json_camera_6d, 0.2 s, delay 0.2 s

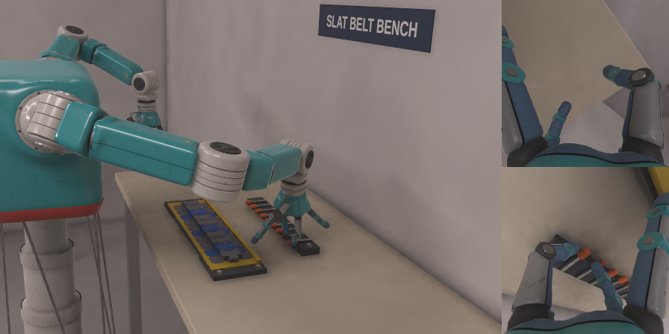R 94 165 1367, -2 89 46, -35 -44 83, 26, tips 0 -20 123, 92 0 112, 0 20 123, -95 0 109. L -330 -58 1836, -2 96 29, -93 8 -35, 62, tips 0 37 123, 97 0 108, 0 -38 123, -96 0 108. Base. Camera 586, 3 -96 -29
{"right": {"position": [0.094, 0.165, 1.367], "rotation": [-0.938, 0.145, -0.315, -0.346, -0.437, 0.830], "gripper": 0.026, "thumb": [0.000, -0.020, 0.123], "index": [0.092, 0.000, 0.112], "middle": [0.000, 0.020, 0.123], "ring": [-0.095, 0.000, 0.109]}, "left": {"position": [-0.330, -0.058, 1.836], "rotation": [0.359, 0.278, -0.891, -0.933, 0.084, -0.350], "gripper": 0.062, "thumb": [0.000, 0.037, 0.123], "index": [0.097, 0.000, 0.108], "middle": [0.000, -0.038, 0.123], "ring": [-0.096, 0.000, 0.108]}, "base": [0.000, 0.000, 0.000]}

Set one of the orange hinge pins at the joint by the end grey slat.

{"right": {"position": [0.093, 0.177, 1.373], "rotation": [-0.938, 0.144, -0.315, -0.346, -0.437, 0.830], "gripper": 0.009, "thumb": [0.000, -0.011, 0.123], "index": [0.097, 0.000, 0.108], "middle": [0.000, 0.011, 0.124], "ring": [-0.096, 0.000, 0.109]}, "left": {"position": [-0.330, -0.058, 1.837], "rotation": [0.359, 0.278, -0.891, -0.933, 0.084, -0.350], "gripper": 0.062, "thumb": [0.000, 0.038, 0.123], "index": [0.097, 0.000, 0.109], "middle": [0.000, -0.038, 0.123], "ring": [-0.097, 0.000, 0.108]}, "base": [0.000, 0.000, 0.000]}
